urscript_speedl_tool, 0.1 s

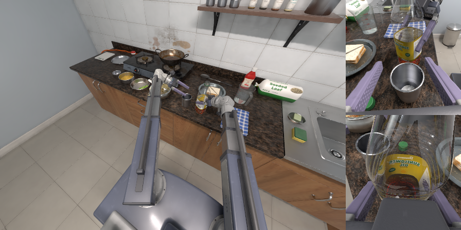R 221 601 645, -37 60 71, 89 1 46, 75. L 101 553 702, 86 40 -30, -33 0 -94, 80. Camera 1564, 0 77 64, 100 0 0

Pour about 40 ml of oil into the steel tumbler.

speedl(in_tool([0.017, -0.007, -0.016, -0.16, 0.10, -0.14]), a=5) # right
rq_move(27) # right
speedl(in_tool([0.000, 0.000, 0.000, 0.00, 0.00, 0.00]), a=5) # left
rq_move(0) # left
